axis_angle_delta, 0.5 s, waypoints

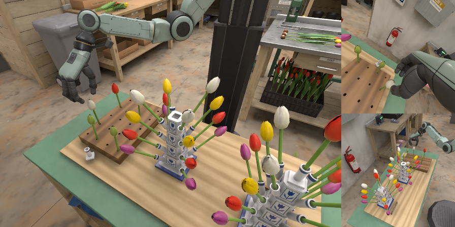R 627 -436 1018, -3 2 -100, 98 -18 -3, 41, tips 19 26 148, 31 86 149, 8 86 150, -13 48 79. Camera 1029 113 1431, -68 -32 -66, -41 91 -2

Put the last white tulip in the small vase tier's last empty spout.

position: -0.5 0.4 -4.9; rotation: -0.25 -0.97 -0.01 0.8; gripper: 3.4; thumb: 0.0 0.6 0.0; index: 0.0 -0.3 0.0; middle: 0.0 -0.4 0.0; ring: 0.0 0.0 -0.1
